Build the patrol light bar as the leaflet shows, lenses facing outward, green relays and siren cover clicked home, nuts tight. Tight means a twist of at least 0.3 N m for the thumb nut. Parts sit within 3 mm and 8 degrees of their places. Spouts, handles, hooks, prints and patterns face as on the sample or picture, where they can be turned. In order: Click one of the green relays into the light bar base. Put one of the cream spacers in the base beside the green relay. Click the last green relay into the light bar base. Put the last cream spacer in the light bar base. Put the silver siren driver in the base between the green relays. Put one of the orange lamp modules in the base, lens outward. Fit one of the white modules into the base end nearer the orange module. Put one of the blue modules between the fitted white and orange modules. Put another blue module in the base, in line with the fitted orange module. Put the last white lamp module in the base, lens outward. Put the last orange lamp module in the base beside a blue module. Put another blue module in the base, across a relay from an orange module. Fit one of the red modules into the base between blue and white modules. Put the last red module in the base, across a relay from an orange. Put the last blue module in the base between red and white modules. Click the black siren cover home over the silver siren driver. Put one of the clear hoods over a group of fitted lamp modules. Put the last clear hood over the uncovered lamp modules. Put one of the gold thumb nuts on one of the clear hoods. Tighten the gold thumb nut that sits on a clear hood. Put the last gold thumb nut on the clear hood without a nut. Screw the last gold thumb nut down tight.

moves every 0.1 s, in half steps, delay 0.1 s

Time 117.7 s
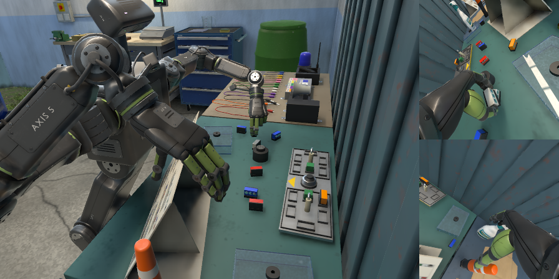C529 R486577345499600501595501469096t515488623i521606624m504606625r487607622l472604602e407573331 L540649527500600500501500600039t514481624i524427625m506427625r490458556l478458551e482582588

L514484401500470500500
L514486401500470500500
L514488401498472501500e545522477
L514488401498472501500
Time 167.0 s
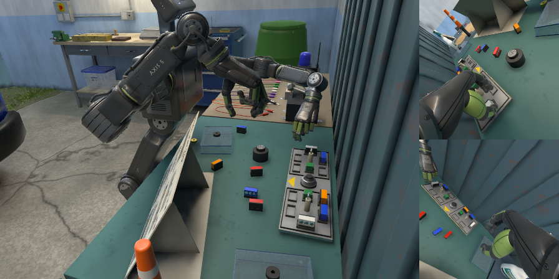C529 R515575410500600500600500495035t515522624i524572625m507572625r490540566l478539560e433574406 L580648513503600497567500574037t515479624i524427625m507427625r490459566l478461559e556597593

L426506558495558497500
L426508558495558497500
L426508558496558499500
L426508558496560499500e493504532
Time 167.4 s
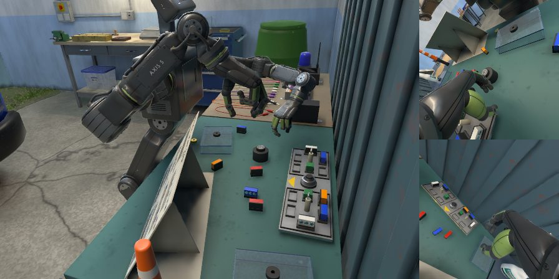C529 R515575409500600500600500495035t515522624i524572625m507572625r490540566l478539560e433574406 L564649525503600492592500538037t515479624i524427625m507427625r490459566l479461560e554600603

L428508557496558499500e495498529
L430506556494558500500
L432506556494556502500
L438508550496550501500
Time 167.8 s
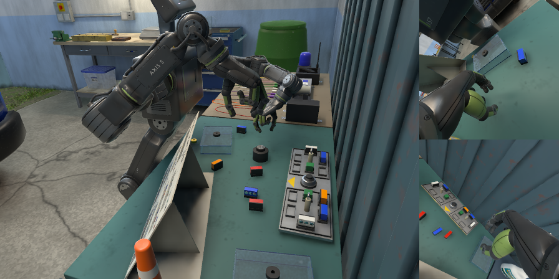C529 R515575410500600500600500495035t515522624i524572625m507572625r490540566l478539560e434574406 L549651537499599487600500495037t515479624i524427625m507427625r490459566l479461560e552601610

L449506542496542501500
L462504531498530501500
L473502521499520503500
L487500511499510503500
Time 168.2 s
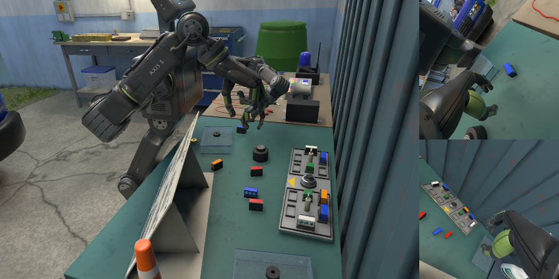C529 R515575410500600500600500495035t515522624i524572625m507572625r490540566l478539560e434574406 L539652545495599486595500467037t515479624i524427625m507427625r490459566l479461560e551602613

hold
hold
hold
B500495500
B500487500
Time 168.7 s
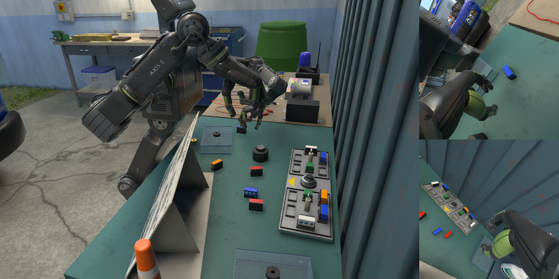C529 R516575409500600500600500495035t515522624i524572625m507572625r490540566l478539560e433574406 L538652546494599485594501465037t515479624i524427625m507427625r490459566l479461560e550602613

B500477500
B500468500
B500460500
B499454499
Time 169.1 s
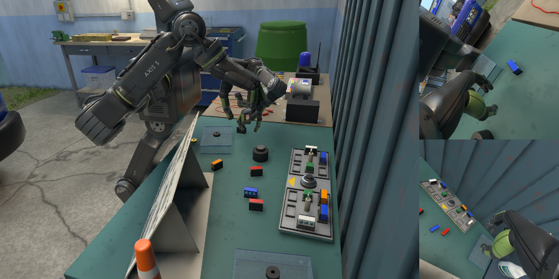C529 R512575400500600499600500495035t515522624i524572625m507572625r490540566l478539560e429574393 L535652535493599485594501465037t515479624i524427625m507427625r490459566l479461560e546602600

B499449499
B500446500
B500444500
B500444500
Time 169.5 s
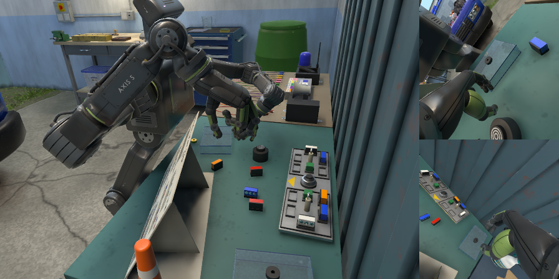C529 R504575377500600500600500495035t515522624i524572625m507572625r490540566l478539560e422574371 L527652513494599485594501465037t515479624i524427625m507427625r490459566l479461560e539602577

B500445500
B500448500
B499453500
R498494507500500500500 B499459500
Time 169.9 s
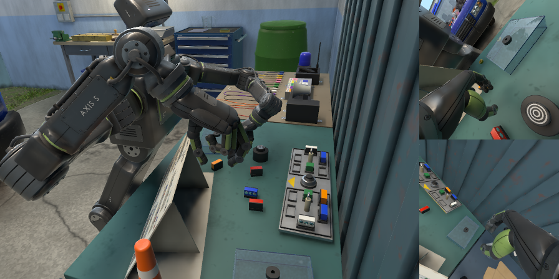C529 R497575354500600500600500495035t515522624i524572625m507572625r490540566l478539560e414574349 L520652490494599486594501465037t515479624i524427625m507427625r490459566l479461560e532602556

R499494509 B500466499
B500474499
B500483500
B500492501
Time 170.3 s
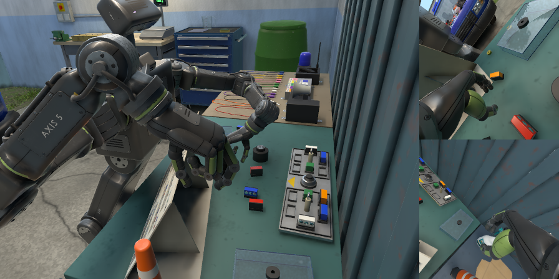C529 R492575340500600500600500495035t515522624i524572625m507572625r490540566l478539560e411573337 L515652476494599486594501465037t515479624i524427625m507427625r490459566l479461560e528602544

hold
hold
hold
R497500497
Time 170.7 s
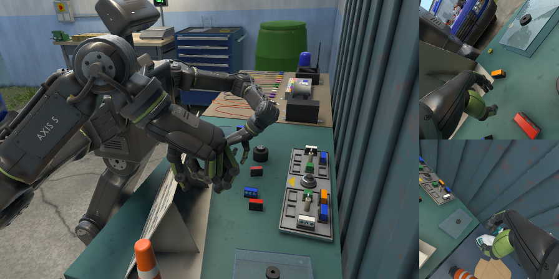C529 R493575341500600500600500495035t515522624i524572625m507572625r490540566l478539560e411574337 L515652477493599485594501465037t515479624i524427625m507427625r490459566l479461560e528602544

hold
hold
hold
hold
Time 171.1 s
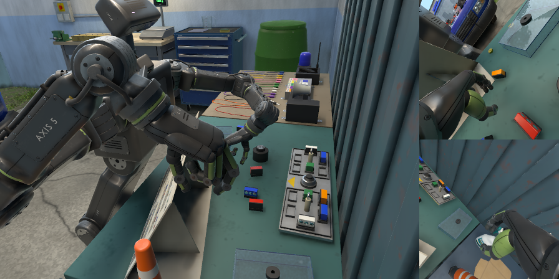C529 R492575340500600500600500495035t515522624i524572625m507572625r490540566l478539560e410574337 L515652476494599485594501465037t515479624i524427625m507427625r490459566l479461560e528602544

L489496512498508501500
L479492520498518501500
L466490530498528501500
L456488538498536501500
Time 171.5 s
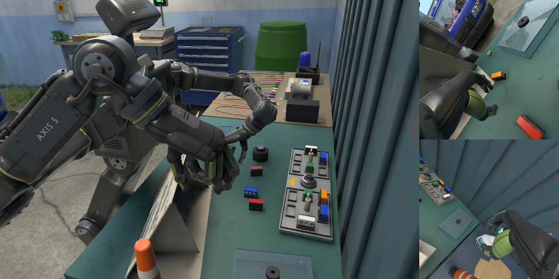C529 R492575340500600500600500495035t515522624i524572625m507572625r490540566l478539560e410574337 L512651478492599485590501456037t515479624i524427625m507427625r490459566l479461560e527602545

L449490544496542501500e501478510
R499498503 L449494544496544501500e504472511
L454502540497540503500e502480508
L464510533499532503500e503486501
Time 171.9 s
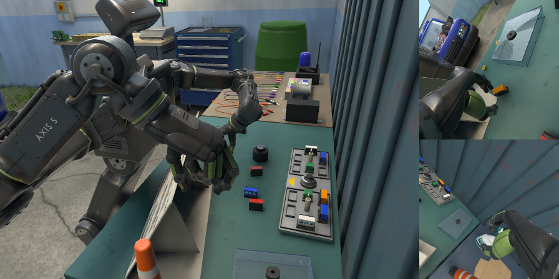C529 R492575340500600500600500495035t515522624i524572625m507572625r490540566l478539560e410574337 L501650487487598486572500430037t515479624i524427625m507427625r490459566l479461560e527598548

L477516520498518501500e500496500
L489518510498508501500e498506501
L496510506501504502500e500504500
hold
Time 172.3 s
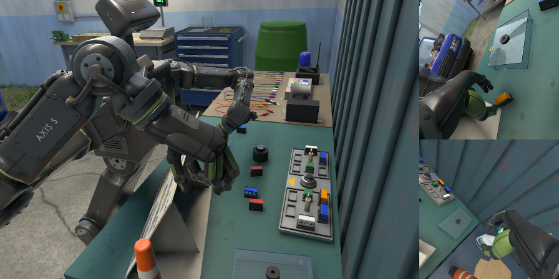C529 R492575340500600500600500495035t515522624i524572625m507572625r490540566l478539560e410574337 L497653491484598487562500422037t515479624i524427625m507427625r490459566l479461560e527597548

hold
hold
L503508501
L504518501
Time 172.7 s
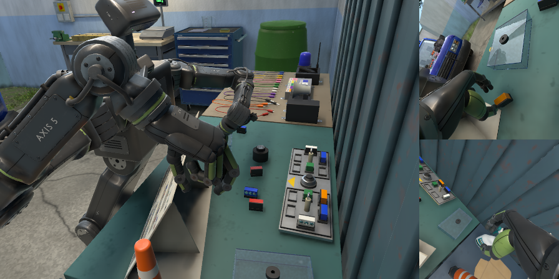C529 R492575340500600500600500495035t515522624i524572625m507572625r490540566l478539560e410574337 L497654491483598487562500422037t515479624i524427625m507427625r490459566l479461560e527598548

L504526499499500498500
L506532498
L502530499
L501526502
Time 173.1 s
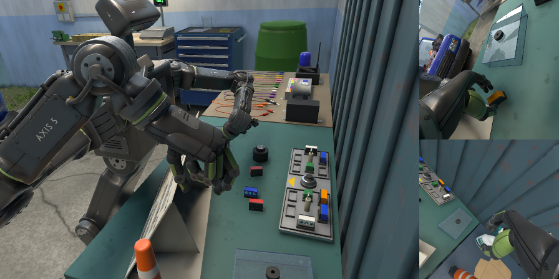C529 R492575340500600500600500495035t515522624i524572625m507572625r490540566l478539560e410574337 L498661490484598487562500422037t515479624i524427625m507427625r490459566l479461560e527601547

L501518502
L499510503
L499504503
hold
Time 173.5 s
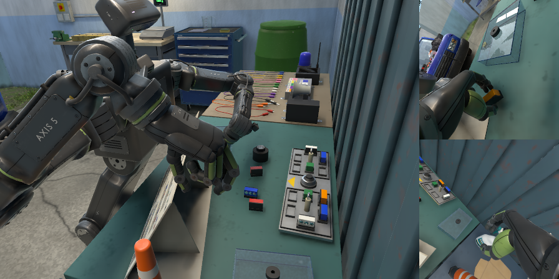C529 R492575340500600500600500495035t515522624i524572625m507572625r490540566l478539560e410574337 L498664490484598487562500422037t515479624i524427625m507427625r490459566l479461560e526602547

hold
Lt500495501i500506500m500506500
Lt500489501i500512500m500512500
Lt500489500i500512500m500512500
Lt501497499i500502499m500502499
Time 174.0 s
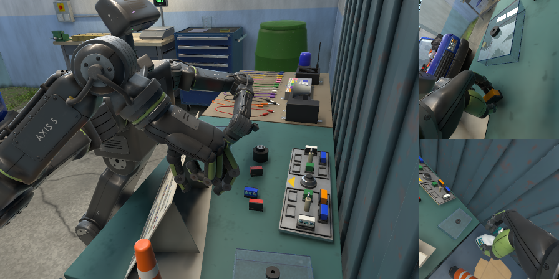C529 R492575340500600500600500495035t515522624i524572625m507572625r490540566l478539560e410574337 L498664490484598487562500422020t515471625i524437626m507436626r490459566l479461560e526602547

Lt501491497i499504498m499503498r500500499l500500498
Lt502482494i499507497m499507496r500500497
Lt502479493i499510497m499510496l501500497
Lt502481494r500500497
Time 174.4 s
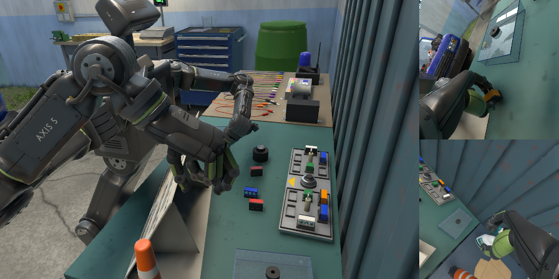C529 R492575340500600500600500495035t515522624i524572625m507572625r490540566l478539560e410574337 L498664490484598487562500422017t515469623i524437625m506437624r490459563l479461557e526602547

Li498510497r500500497l501499497
Lm500509497
Lr500500497l500500498
L499496503l500500498
L505484503500492500500t501482494r500499497l500500498
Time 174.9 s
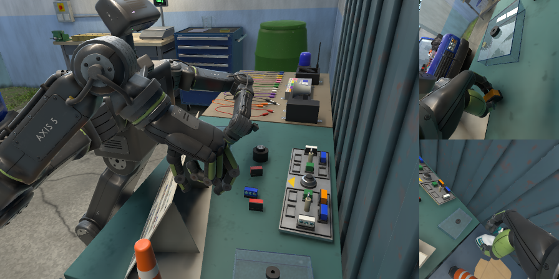C529 R492575340500600500600500495035t515522624i524572625m507572625r490540566l478539560e410574337 L498664490484598487562500422017t515469624i523437625m506437625r490460560l479461554e526602547

L515468499500482500500
L528464497500466500500r500499498l500499498
L541468495500452500500
L548474493500444500500r499499498
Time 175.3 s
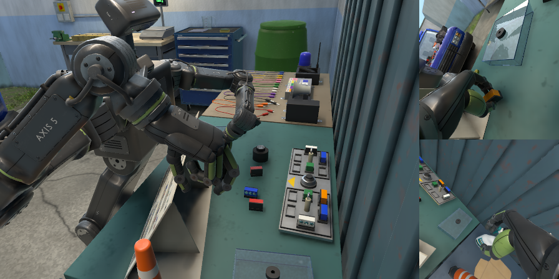C529 R492575340500600500600500495035t515522624i524572625m507572625r490540566l478539560e410574337 L503658489487598485576500435017t515469624i523437625m506437625r490459557l479460552e525599552

L552480491500442500500e490480533
L551486489498440501500r499499499l500499499
L549488490498440501500
L550490492500440500500
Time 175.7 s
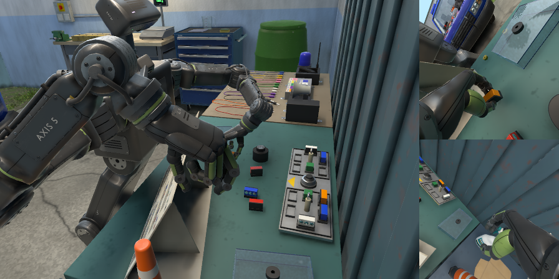C529 R492575340500600500600500495035t515522624i524572625m507572625r490540566l478539560e410574337 L515654487495598480597500475017t515469624i523437625m506437625r490458556l478459551e523596558

L552490491499442498500
L549492490499442498500
L549492490500440500500
L552494491500440500500e491488518
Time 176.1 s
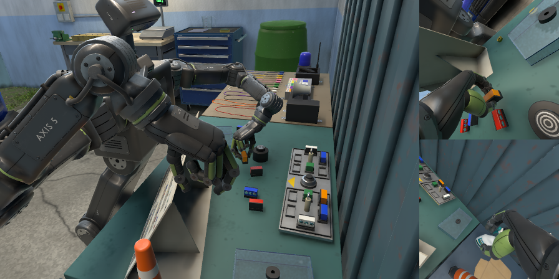C529 R492575340500600500600500495035t515522624i524572625m507572625r490540566l478539560e410574337 L527652484504598481598500520017t515469624i523437625m506437625r490458556l478458551e520595563

L551494489497442499500
L549492490497442499500
L549492490500442500500
L551492489500440500500
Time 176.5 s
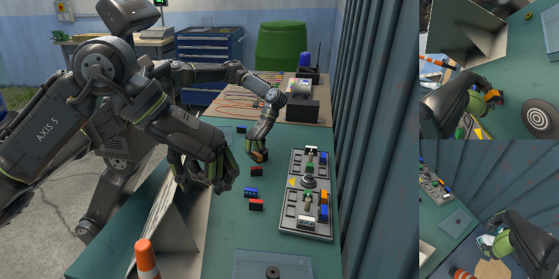C529 R492575340500600500600500495035t515522624i524572625m507572625r490540566l478539560e410574337 L539651482512598484579500561017t515469624i523437625m506437625r490458556l478458551e518594566

L551492489499440498500
L551494488499442498500
L551492488499442498500e501488502
L551492488500440500500e504486499
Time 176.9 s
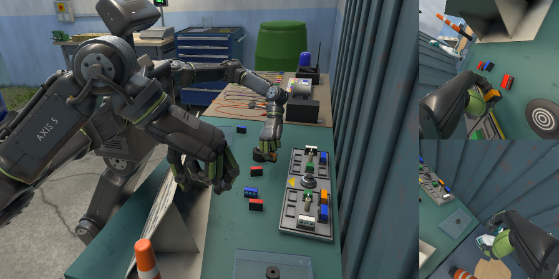C529 R492575340500600500600500495035t515522624i524572625m507572625r490540566l478539560e410574337 L551650479518598491544500590017t515469624i523437625m506437625r490458556l478458551e517592567

L551492488500440500500e506490494
L551494488500442500500e511488488
L551494489499440498500e512490486
L553492489499440498500e515494480
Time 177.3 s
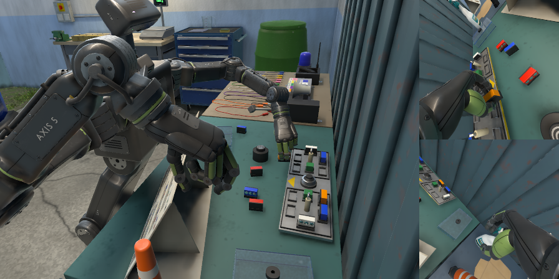C529 R492575340500600500600500495035t515522624i524572625m507572625r490540566l478539560e410574337 L563649476520598501500499600017t515469624i523437625m506437625r490458556l478458551e520590565

L551492488500440500500
L551494488500440500500t500482494r500499500
L553496489500440500500
L553496489500440500500
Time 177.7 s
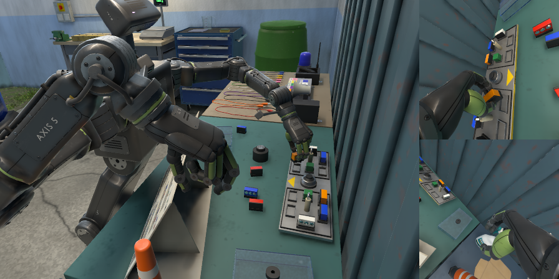C529 R492575340500600500600500495035t515522624i524572625m507572625r490540566l478539560e410574337 L575648474518598509456500590017t514469624i523437625m506437625r490457556l478458551e524590558

L553500489500438500500
L553504489499438498500
L552506491502442499500
L546512493502448499500
